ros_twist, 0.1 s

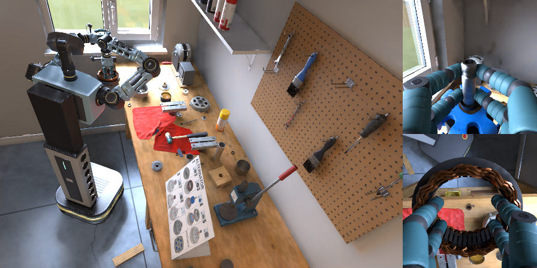R 312 -61 280, 0 0 -100, 82 57 0, 60, tips 17 -41 138, 19 35 138, -19 34 139, -19 -40 138. L 545 63 406, 82 -57 0, -57 -82 0, 8, tips 18 11 130, 19 -13 131, -19 -14 131, -19 12 130. Base. Camera -865 -825 1281, 69 6 -72, 27 -94 19

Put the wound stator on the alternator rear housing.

right_twist: {linear: {x: -0.003, y: -0.002, z: 0.001}, angular: {x: 0.00, y: 0.00, z: 0.00}}
right_gripper: {position: 0.112}
right_thumb: {thumb_x: 0.000, thumb_y: 0.000, thumb_z: 0.000}
right_index: {index_x: 0.000, index_y: 0.000, index_z: 0.000}
right_middle: {middle_x: 0.000, middle_y: 0.000, middle_z: 0.000}
right_ring: {ring_x: 0.000, ring_y: 0.000, ring_z: 0.000}
left_twist: {linear: {x: -0.003, y: -0.003, z: 0.001}, angular: {x: 0.00, y: 0.00, z: 0.00}}
left_gripper: {position: 0.000}
left_thumb: {thumb_x: 0.000, thumb_y: 0.000, thumb_z: 0.000}
left_index: {index_x: 0.000, index_y: 0.000, index_z: 0.000}
left_middle: {middle_x: 0.000, middle_y: 0.000, middle_z: 0.000}
left_ring: {ring_x: 0.000, ring_y: 0.000, ring_z: 0.000}
cmd_vel: {linear: {x: 0.017, y: -0.002}, angular: {z: 0.01}}
